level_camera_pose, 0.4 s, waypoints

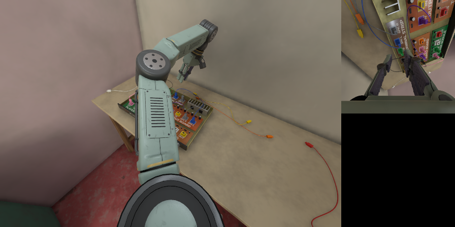R 71 392 626, -35 94 2, -76 -27 -59, 30. Base. Camera 548, 0 75 67, 100 0 0
R518598406465594502424473441030 B500500500

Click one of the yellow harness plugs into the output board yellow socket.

R540607412456588516419468451030
